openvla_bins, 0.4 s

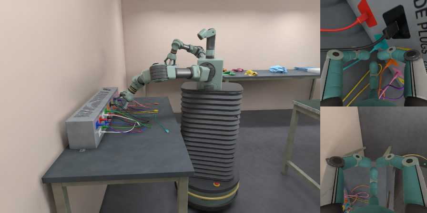R 81 -388 1970, -30 82 48, 77 50 -38, 13, tips 0 -14 132, 12 7 132, -13 8 133. L -288 11 1380, -62 76 20, -79 -58 -23, 18, tips 0 17 133, 15 -9 133, -15 -9 133. Base. Camera 487, -2 -95 -30

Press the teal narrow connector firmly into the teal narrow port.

128 128 128 128 128 128 23 128 128 128 128 128 128 128 128 128 120 140 132 128 128 127 32 128 128 128 128 128 128 128 128 128 128 128 128
